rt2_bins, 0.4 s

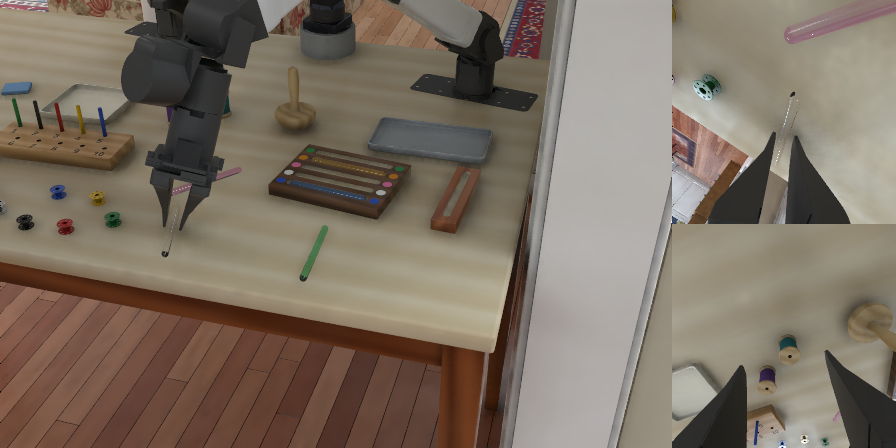R 261 -34 897, 8 5 -100, -4 100 5, 75. L 598 103 796, 45 -7 -89, -46 84 -30, 17. Camera 1263 689 1366, -73 -39 -56, -46 89 -2

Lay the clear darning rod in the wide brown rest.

0 128 128 128 128 128 128 0 129 128 127 127 127 128 241
